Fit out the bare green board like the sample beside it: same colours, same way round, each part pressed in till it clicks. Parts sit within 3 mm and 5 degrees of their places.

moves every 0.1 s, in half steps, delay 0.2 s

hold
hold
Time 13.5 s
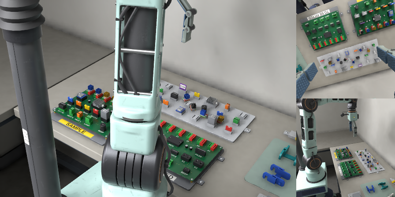C532 R513606501500600500421500562138e502535414

hold
hold
hold
Re508500498
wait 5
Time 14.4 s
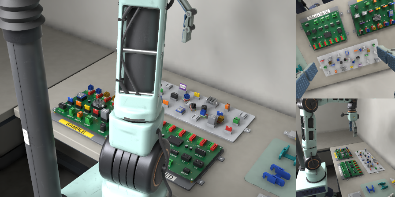C532 R514606501500600500421500562138e503535414

hold
B498503500
B494509500
B488517500
B483524500
B479529500
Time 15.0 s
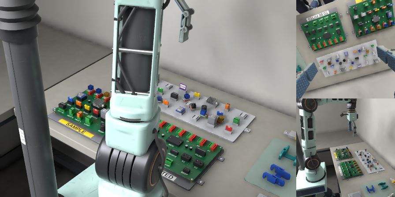C532 R512606501500600501421500562138e501535414

B478531500
B477532500
B478532500
B480529500
B482525499
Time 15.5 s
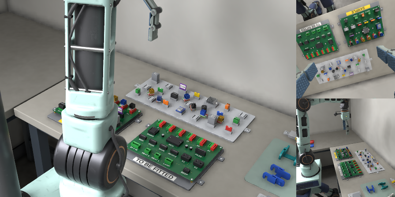C532 R490606502500600500421500562138e482535415

B487518499
B492511500
hold
hold
hold
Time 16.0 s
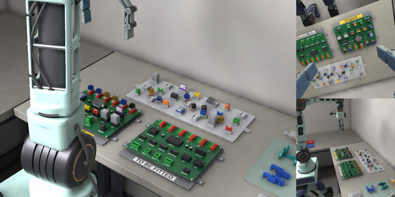C532 R477606503500600500421500562138e467535415

hold
hold
hold
R514492510500508500460
R528484520500518500460
R548488531500524500460
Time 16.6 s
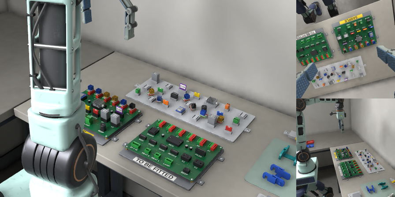C532 R478606503500600500421500562138e468535415

R565496543500526500460
R573500551500530500460
R577502553500532500460
R579502553500534500460
R577506553502536498460
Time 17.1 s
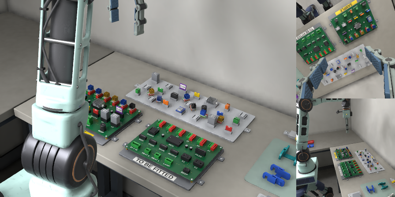C532 R492603512500600500437500578088e474538426

R575520551502538498464
R571536547502540500500
R563554541502540500500
R552568535502542498500
R540576527502540498500
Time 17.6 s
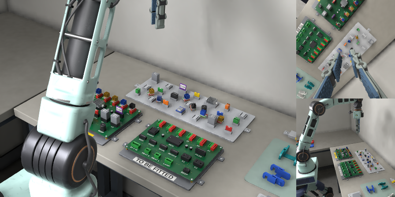C532 R511606525500600500464500593023e484547444

R532582522500540498500
R526588518500540500500
R520592514502540500500
R514590510502538498500
R510590508502536498500
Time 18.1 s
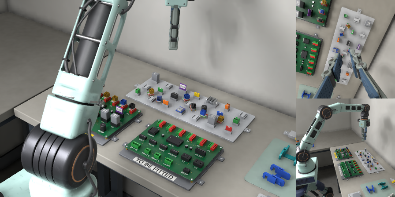C532 R524629533500600500506500600023e489554453

R506594506500534500500
R506590502500534500500
R504578502502530500500
R502560502502526498500
R500544500500524498500
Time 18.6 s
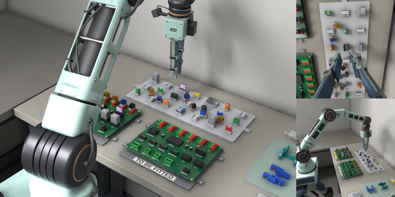C532 R527654535500600500540500592023e490560459

R500528500500520500500
R500516500502512500500
R500508500
R500504500500500500500
hold
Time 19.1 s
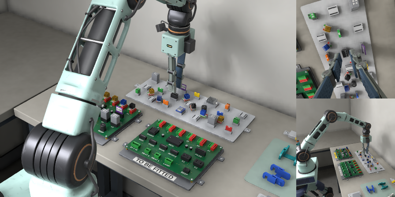C532 R527665535501600500557499582023e490563462

hold
hold
R500504500
R500510498
R500518496
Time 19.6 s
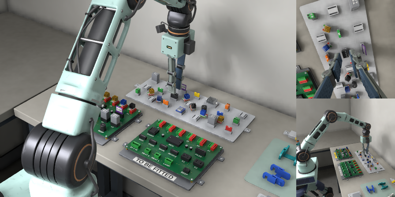C532 R527666535501600501558499582023e490563463

R500522498
R500518500
R500512500
R500506500
hold
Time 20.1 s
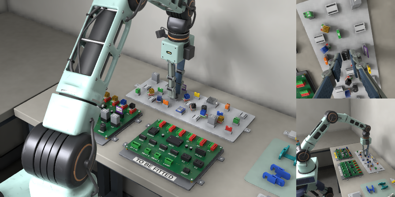C532 R527670535501600501557499582023e491564463

R500500500
hold
R500500500500500500485
hold
hold
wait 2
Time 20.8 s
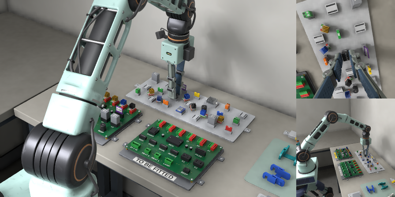C532 R527671535501600501557499582020e491564464

hold
R500498500
R500488500
R498476496
R492468480
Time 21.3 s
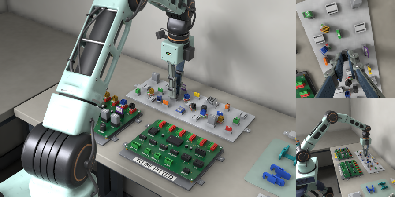C532 R527671535501600501557499582014e491564464

R483466460
R471470436
R463480419
R461492411
R459496407
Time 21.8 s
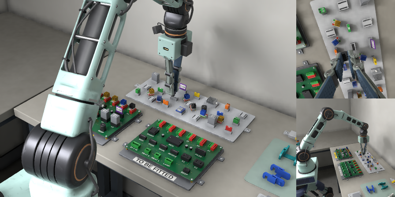C532 R525664529501600501557499582014e487555455

R459498409
R457500409
R457500409
R459500409
R461500413
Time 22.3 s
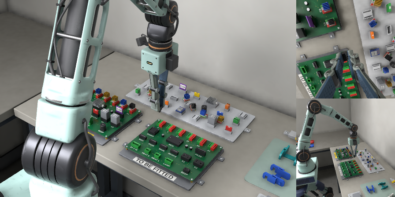C532 R512662502501600501557498582014e478542437

R463500417
R467502428
R473508444
R483510462
R490510476
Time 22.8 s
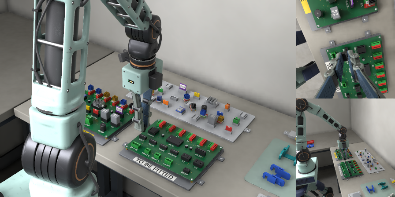C532 R501662478501600501558498582014e471536418

R496510488
R498508496
hold
hold
hold
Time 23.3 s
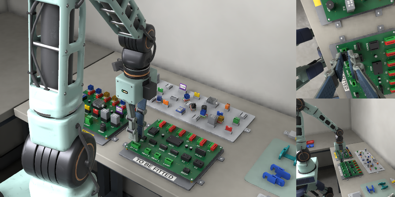C532 R498665472501600501557499582014e470535414

R498504500
R498508498
R498512498
R500512500
R500516502
R500520500
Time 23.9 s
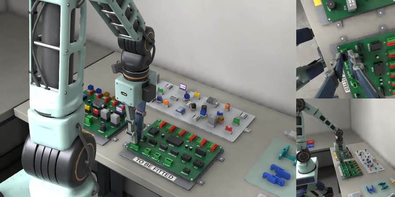C532 R498667472501600501557499582014e470536415

R500524500
R500524500
R500512500
R500498500
R498496500
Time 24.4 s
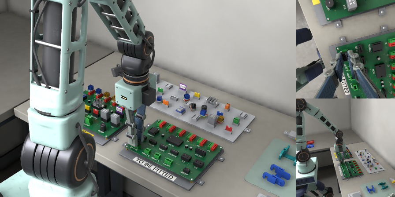C532 R498669472501600501557499582014e471536418

hold
hold
R500500500500500500500
hold
hold
hold
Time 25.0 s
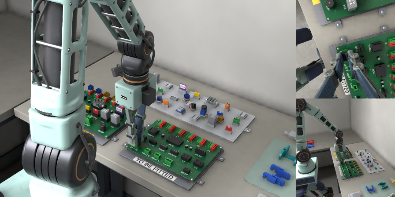C532 R498669472501600501557499582014e471536417

R500500500500500500510
R500500500500500500509
hold
hold
R500492502
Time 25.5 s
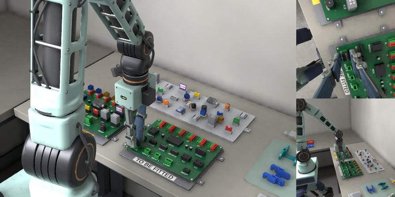C532 R498669472501600501557498582023e471536417

R500472506498500500500
R500458522
R499462550
R499476574
R499488588
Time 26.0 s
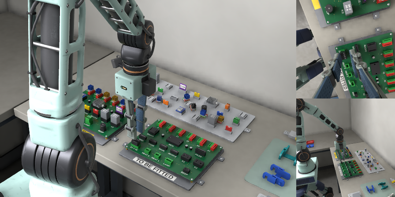C532 R498662476501600501558499582023e470535415

R499494592
R499498592
R497500592
R497500594
R499500594
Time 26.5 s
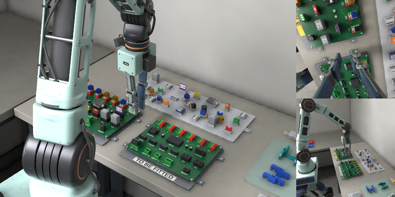C532 R498660499501600500558500582023e473539430

R499502592
R499504594
R499506592
R499510584
R497516572
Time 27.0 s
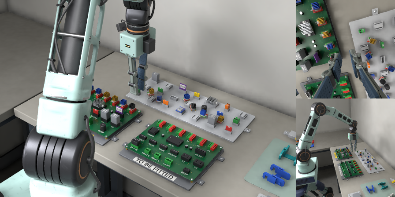C532 R498660525501600499558500582023e476548449

R499520554
R500522532
R500518516
R500512506
R500506502
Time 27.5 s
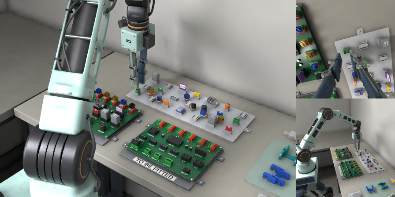C532 R498665540501600500557500582023e477559462

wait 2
R500500500
hold
R500506500
R500520500500500502500
R500528500
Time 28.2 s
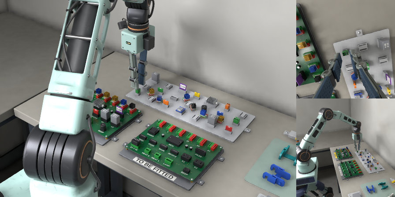C532 R498666541501600500557499582023e478559463

R502524500
R500512500
R500504498
hold
R500500500
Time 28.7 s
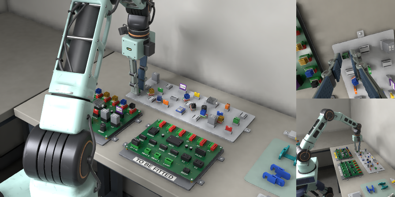C532 R498671541500600500557500582023e478561465

hold
R500500500500500500485
R500500500
hold
hold
hold
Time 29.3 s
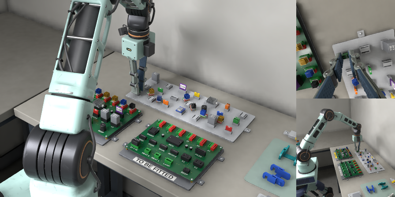C532 R498671540500600500557500582015e478561465

hold
R500496500
R500484500
R500468496
R502454488
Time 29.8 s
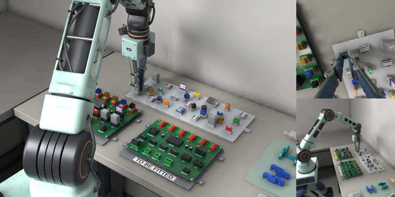C532 R498671541500600500557500582014e478561465

R504450470
R509458438
R513470414
R513482402498500500500
R513490398
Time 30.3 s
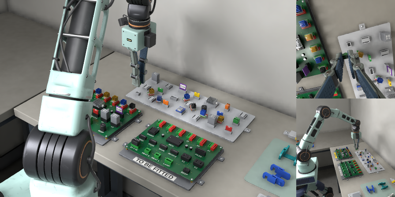C532 R499660533500600501558499582014e477553456

R515496396
R515498396
R513498396
R513498396
R513500396
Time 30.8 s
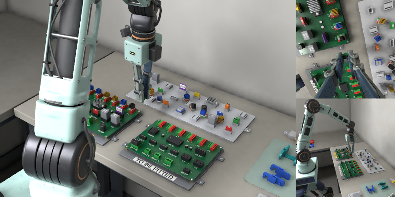C532 R502658505501600501558499582014e475541435

R513502396
R513506402
R511514412
R509522432
R507526454
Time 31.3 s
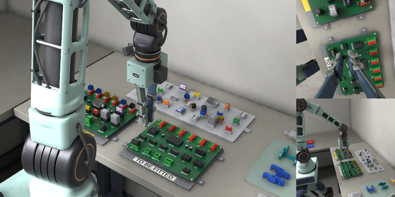C532 R505658477501600501557499582014e471536415

R504526476
R502522492
R500516500
R500508502
hold
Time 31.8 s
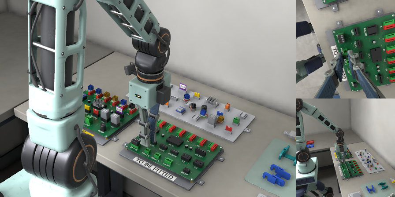C532 R507664466500600500558500582014e471535412

hold
hold
R500504500
R500508500
R500510500
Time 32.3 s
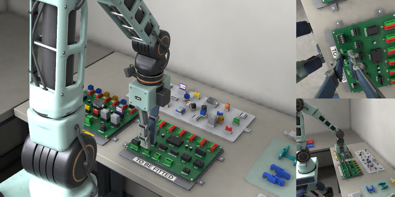C532 R507666466501600500557500582014e471535413

R500512500
R500516500
R500520500
R500522500
R500526500
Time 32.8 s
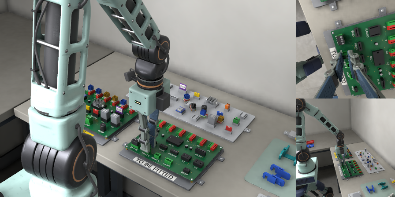C532 R507669466501600500557500582014e472536416

R500514500
R500498500
R500496500
hold
hold
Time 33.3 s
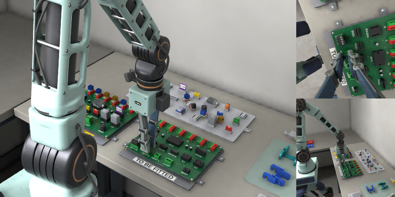C532 R507669466500600500558500582014e472536416

R500500500
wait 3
R500500500500500500510
R500500500500500500509
hold
hold
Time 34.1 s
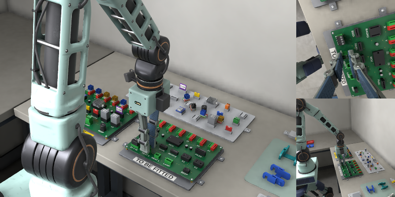C532 R507669466501600500558500582021e472536416

R502492502
R506474506
R518464518
R540474535
R559488553
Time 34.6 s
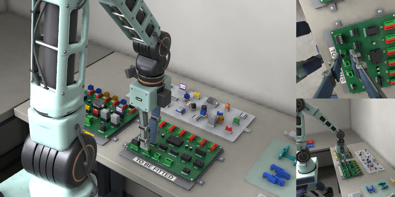C532 R507667467501600500557500582023e472535415

R567498561
R571500563
R573500565
R571500565
R569502565
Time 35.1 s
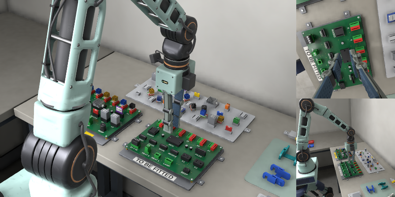C532 R524663482500600500558500582023e479539427

R569502563
R571500563
R573500565
R569502563
R569502563
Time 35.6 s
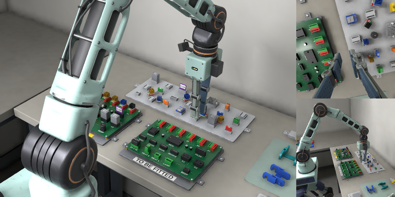C532 R544663500500600499558501582023e491548443

R569500563
R567502561
R557506551
R543508537
R526510526
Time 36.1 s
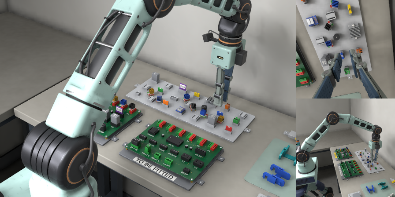C532 R563663516500600499558501582023e503564456

R516510516
R508510508
R502506502
R500502500
hold
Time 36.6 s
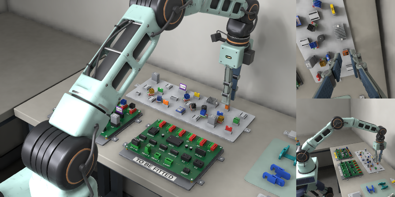C532 R568666521500600500558500582023e509572461

hold
R500516500
R502530500
R500528498
R500516498
hold
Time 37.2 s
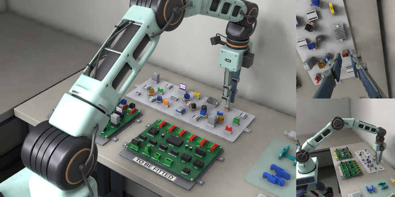C532 R568669521501600500558500582023e509573462

hold
hold
R500500500500500500485
hold
hold
hold
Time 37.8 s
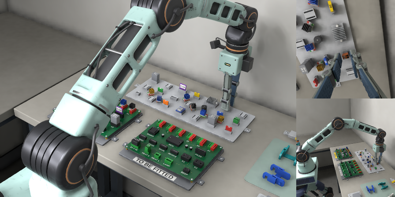C532 R568671521501600500558500582022e509574462

hold
hold
R500498500
R500486500
R498474498500496498500
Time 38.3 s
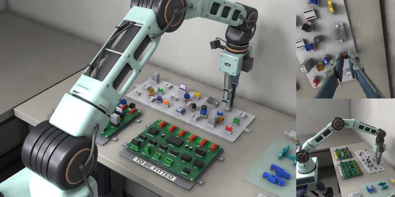C532 R568671521501600500558500582014e509574462

R488464488500482498500
R476460474500466500500
R465464460500454502500
R457474453500444502500
R453486451500438500500
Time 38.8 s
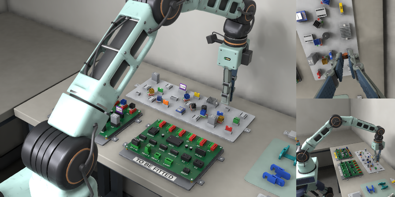C532 R566665519502600500550499587014e506567458

R453490449498432500500
R453494449498428500500
R453496451498426502500
R453498449498422502500
R453498447500418502500
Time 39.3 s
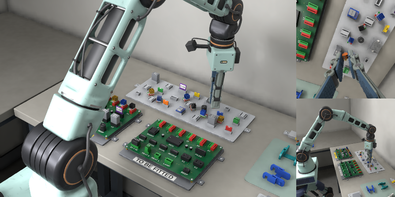C532 R553660505502600501488499599014e500553444

R453500449500416500500
R451500449498414500500
R453500451498416500500
R453500449498414500500
R453498447498414500500
